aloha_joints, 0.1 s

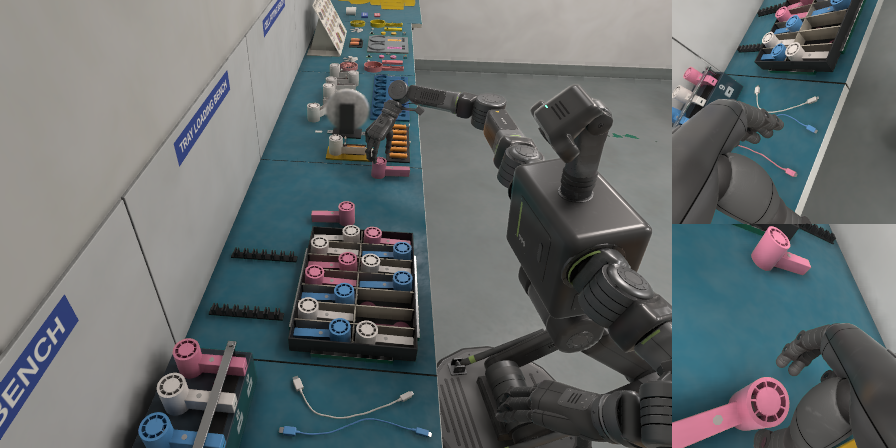R joints 102 99 -94 67 125 -79 -76, 335 -648 867, 0 0 -100, 76 65 0, 62, tips 15 8 125, 24 85 125, 6 85 125, -10 40 66, -22 39 59. L joints 114 107 -70 112 125 -95 -36, 275 439 1031, 0 0 -100, -62 78 0, 96, tips 15 12 123, 21 -106 124, 4 -106 125, -13 -107 122, -28 -104 102. Torso joints 195. Base. Camera 633 759 1736, -8 -77 -64, -100 10 0
[1.986, 1.872, -1.215, 1.955, 2.183, -1.661, -0.623, 1.00, 0.015, 0.012, 0.123, 0.021, -0.106, 0.124, 0.004, -0.106, 0.125, -0.013, -0.107, 0.122, -0.028, -0.104, 0.102, 1.786, 1.729, -1.640, 1.170, 2.187, -1.385, -1.327, 0.65, 0.015, 0.008, 0.125, 0.024, 0.085, 0.125, 0.006, 0.085, 0.125, -0.010, 0.040, 0.066, -0.022, 0.039, 0.059, 0.195, 0.000, 0.000, 0.000]

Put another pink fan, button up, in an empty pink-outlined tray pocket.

[1.986, 1.872, -1.215, 1.955, 2.183, -1.660, -0.622, 1.00, 0.015, 0.012, 0.123, 0.021, -0.106, 0.124, 0.004, -0.106, 0.125, -0.013, -0.107, 0.122, -0.028, -0.104, 0.102, 1.775, 1.726, -1.663, 1.165, 2.206, -1.362, -1.347, 0.62, 0.015, 0.010, 0.125, 0.024, 0.082, 0.125, 0.006, 0.082, 0.125, -0.010, 0.040, 0.066, -0.022, 0.040, 0.059, 0.195, 0.000, 0.000, 0.000]
